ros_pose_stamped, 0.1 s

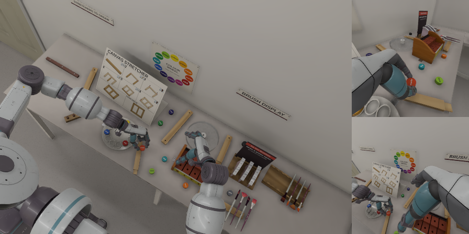R 545 -422 430, -10 57 -82, 98 18 0, 119, tips 21 -14 152, 30 130 154, 6 130 154. L 548 -190 76, -35 -45 -82, -79 62 0, 14, tips 21 -33 153, 23 -81 155, 9 -54 84. Base. Camera 94 -495 1682, 41 13 -90, 50 -86 10
right_pose: {position: {x: 0.5448, y: -0.4219, z: 0.4297}, orientation: {x: -0.610, y: -0.732, z: -0.195, w: 0.231}}
right_gripper: {position: 0.1190}
right_thumb: {thumb_x: 0.0214, thumb_y: -0.0136, thumb_z: 0.1519}
right_index: {index_x: 0.0299, index_y: 0.1296, index_z: 0.1536}
right_middle: {middle_x: 0.0058, middle_y: 0.1303, middle_z: 0.1545}
left_pose: {position: {x: 0.5483, y: -0.1903, z: 0.0758}, orientation: {x: 0.417, y: -0.858, z: 0.131, w: 0.268}}
left_gripper: {position: 0.0144}
left_thumb: {thumb_x: 0.0209, thumb_y: -0.0329, thumb_z: 0.1533}
left_index: {index_x: 0.0230, index_y: -0.0809, index_z: 0.1555}
left_middle: {middle_x: 0.0089, middle_y: -0.0544, middle_z: 0.0836}
base: {forward: 0.0000, left: 0.0000, turn_left: 0.000}

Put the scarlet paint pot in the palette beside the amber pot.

right_pose: {position: {x: 0.5446, y: -0.4223, z: 0.4297}, orientation: {x: -0.610, y: -0.732, z: -0.195, w: 0.231}}
right_thumb: {thumb_x: 0.0212, thumb_y: -0.0135, thumb_z: 0.1519}
right_index: {index_x: 0.0300, index_y: 0.1295, index_z: 0.1536}
right_middle: {middle_x: 0.0057, middle_y: 0.1302, middle_z: 0.1545}
left_pose: {position: {x: 0.5524, y: -0.1753, z: 0.0758}, orientation: {x: 0.380, y: -0.875, z: 0.116, w: 0.276}}
left_gripper: {position: 0.0001}
left_thumb: {thumb_x: 0.0228, thumb_y: -0.0399, thumb_z: 0.1523}
left_index: {index_x: 0.0239, index_y: -0.0733, index_z: 0.1541}
left_middle: {middle_x: 0.0089, middle_y: -0.0552, middle_z: 0.0828}
base: {forward: -0.0001, left: 0.0000, turn_left: 0.000}
